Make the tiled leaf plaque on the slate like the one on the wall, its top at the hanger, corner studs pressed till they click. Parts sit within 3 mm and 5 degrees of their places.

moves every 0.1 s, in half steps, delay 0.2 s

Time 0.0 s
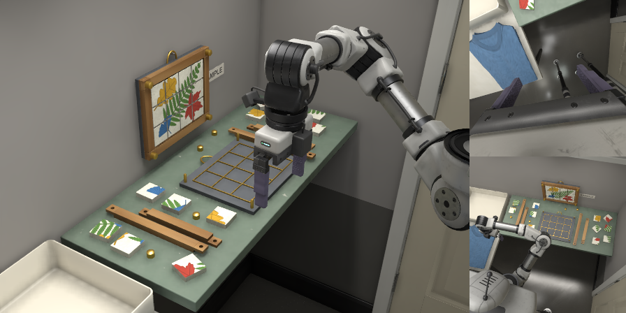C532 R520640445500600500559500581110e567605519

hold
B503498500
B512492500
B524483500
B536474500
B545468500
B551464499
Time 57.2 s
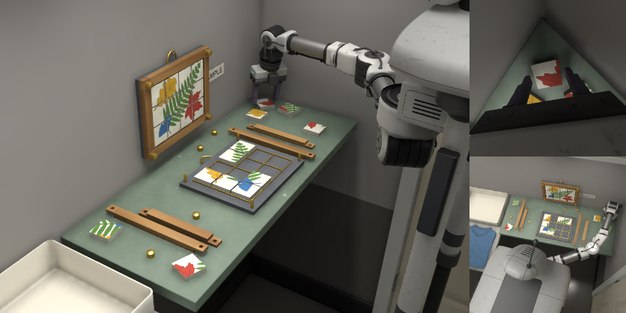C532 R529705664495599514593500537066e594644590

hold
R500502500
hold
R500500500500500500477
hold
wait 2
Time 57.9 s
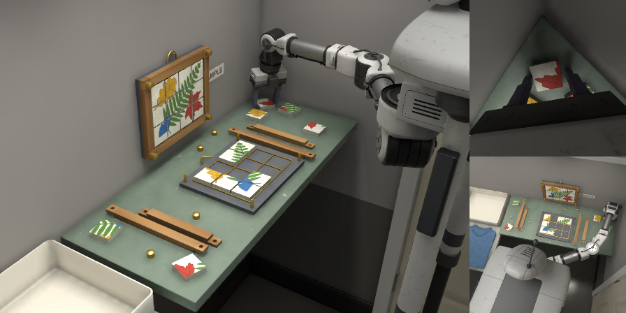C532 R529707664495599513593500538066e595645590

hold
hold
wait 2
R500488500
R500474498500502500500
R502452490500508500500
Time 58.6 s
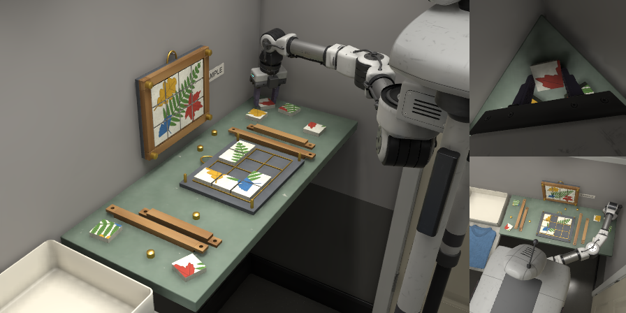C532 R529706664495599513593500538053e595644590

R503440474500520500500
R504448444498542500500
R504470414498564500500
R505490392498582498500
R505498380498592498500
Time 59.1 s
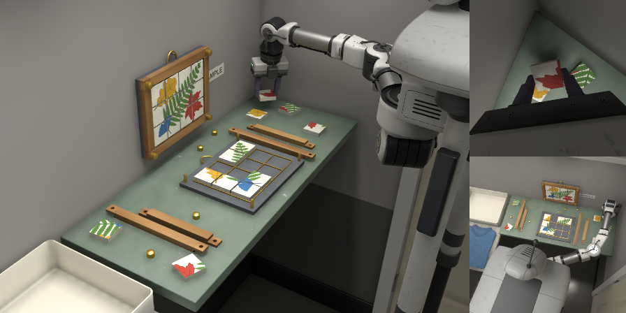C532 R530695653498599515599500511053e602637589

R504502374496594500500
R506502374498596500500e530488493
R507502376498596498500
R504500374496596498500
R504500374496596500500
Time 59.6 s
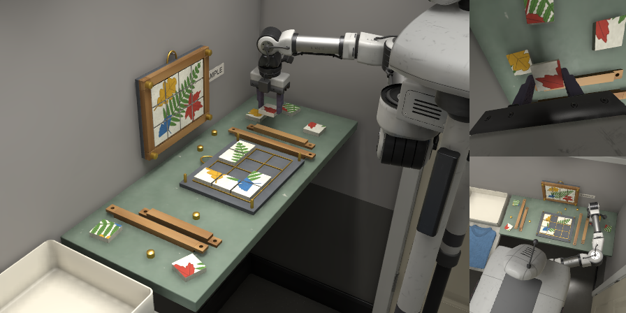C532 R531695620510599511570500429053e612632587

R504500374498596500500
R505502376498596498500
R505502376498596498500
R505500378498594500500
R505500382498590500500
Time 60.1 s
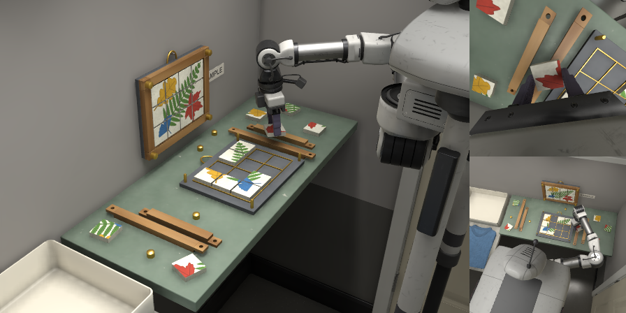C532 R533695591514599501503501400053e614628585

R504506402498574500500
R503512428498556498500
R500514460498532500500
R499512482498514500500
R500510496
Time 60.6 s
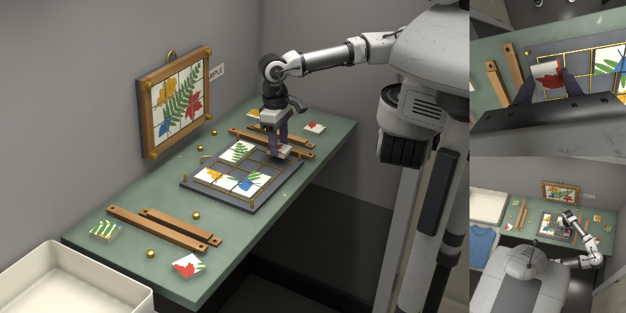C532 R534697569512599493448500415053e615625584

R500508500
hold
R498502500
hold
hold
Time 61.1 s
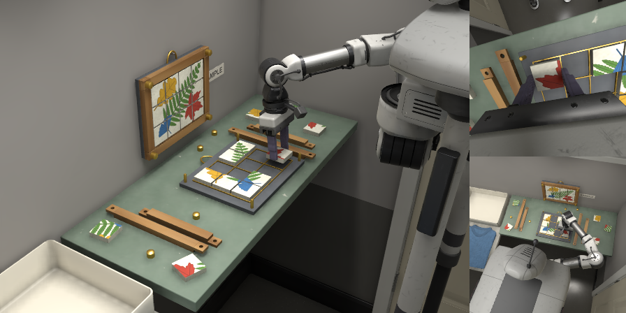C532 R534698569512599492447500415053e615626585

hold
R500500498500502500500
R498502496
R498508496500502500500
R498514498
R500518500
R500518500
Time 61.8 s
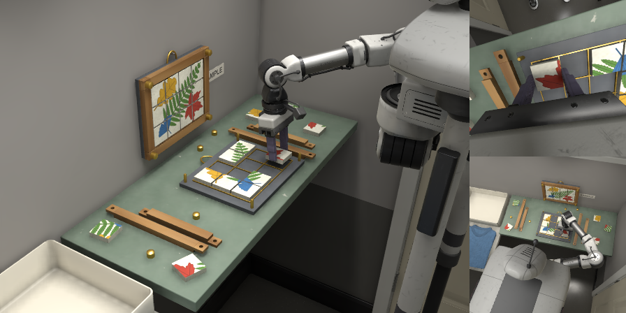C532 R533699569512599492446500416053e615626585

R500514500
R500510500
hold
hold
hold
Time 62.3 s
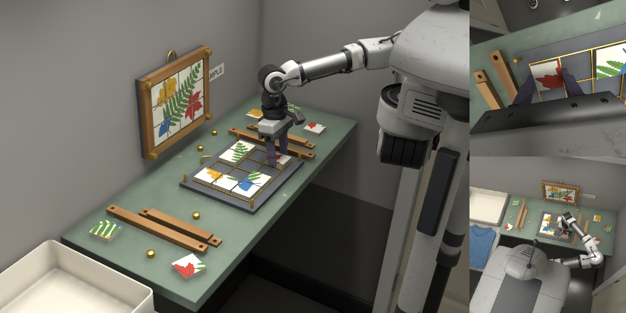C532 R533703569512599492446500416053e614628585

R498502500500500502513
hold
hold
hold
hold
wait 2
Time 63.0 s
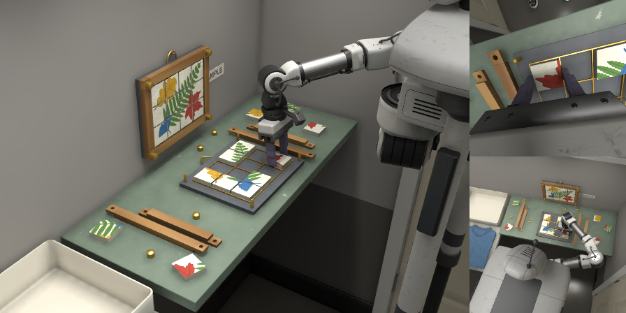C532 R533703569512599492446500416066e614628585

hold
R500490500
R502478502
R506466510
R515464523e524490491
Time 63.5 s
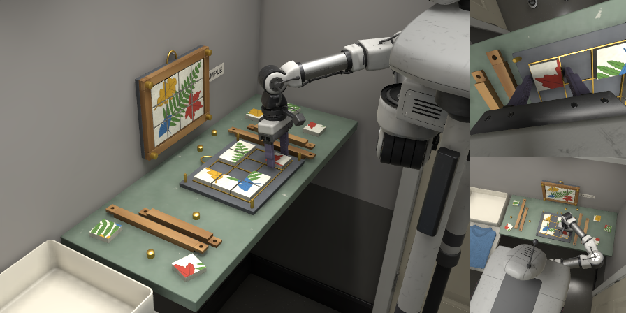C532 R533702569512599492446500416066e615627585

R532476553502500502500e547500486
R552490580504502506500
R567498601504502508500
R573500613504502508500
R573500617506500508500
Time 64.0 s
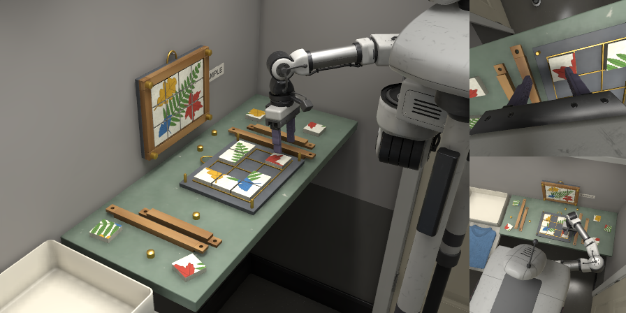C532 R543696584508599494445500416066e628627581

R573500617506500508500
R573500613506502508500
R569502607506502506500
R554512584504500504500
R537522558504500504500
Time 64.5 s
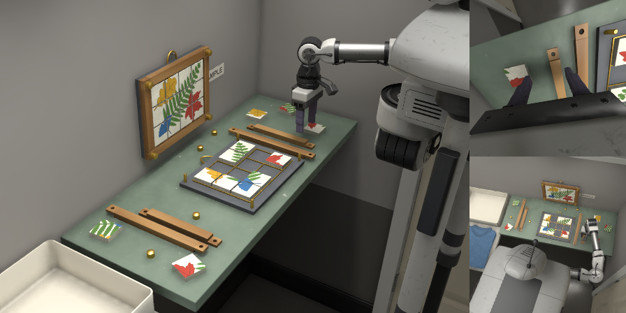C532 R561696613502600498445499417066e641630574

R519524531
R507518512
R498512500
R498508500
hold
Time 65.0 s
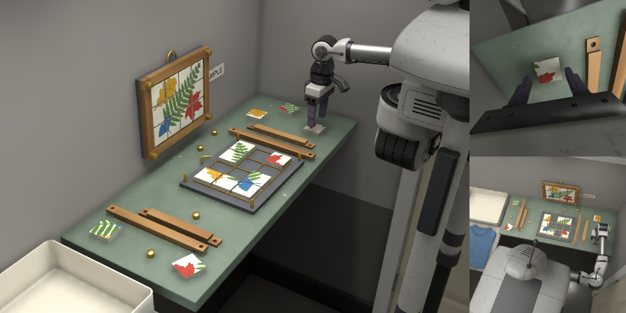C532 R566701621500600500445500417066e643634573

R500502500
hold
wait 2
R500508498
R498516498
R498522500
